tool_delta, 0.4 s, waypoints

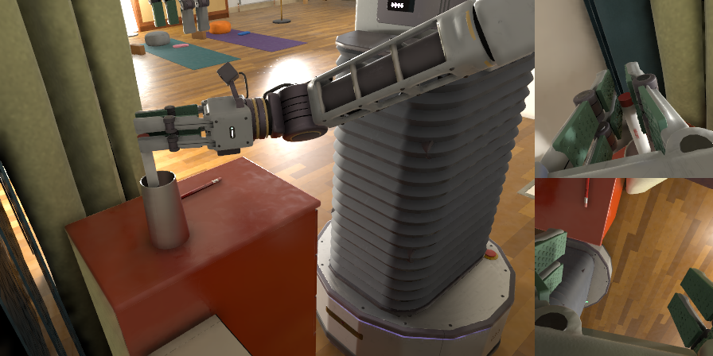R -177 136 842, 0 100 0, -62 0 78, 112. L -185 230 552, -98 -1 -19, -19 -1 98, 16. Camera 430, -3 50 87, 100 5 0

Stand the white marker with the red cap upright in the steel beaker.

R500500501500500500500 L453499500500500500484
